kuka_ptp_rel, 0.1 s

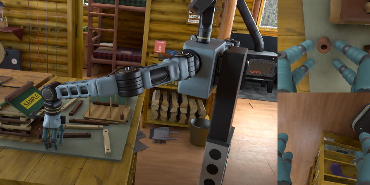R joints 92 118 -92 92 -91 90 29, 232 -647 135, 0 0 -100, -59 81 0, 112, tips 19 -66 131, 19 66 131, -19 66 131, -19 -66 131. L joints 76 70 -91 64 -88 74 -76, 477 545 32, 0 0 -100, 36 -93 0, 33, tips 19 25 131, 19 -24 131, -19 -24 131, -19 24 131. Torso joints 774. Base. Camera -209 1324 629, 37 -87 -34, -91 -42 8

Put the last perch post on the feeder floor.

L: PTP_REL {A1 -0.06, A2 -0.05, A3 -0.01, A4 -0.07, A5 0.02, A6 -0.07, A7 -0.02}
L: GRIP(27.0)
L: SET_thumb({thumb_x 0.0, thumb_y 3.0, thumb_z 0.0})
L: SET_index({index_x 0.0, index_y -4.0, index_z 0.0})
L: SET_middle({middle_x 0.0, middle_y -4.0, middle_z 0.0})
L: SET_ring({ring_x 0.0, ring_y 3.0, ring_z 0.0})
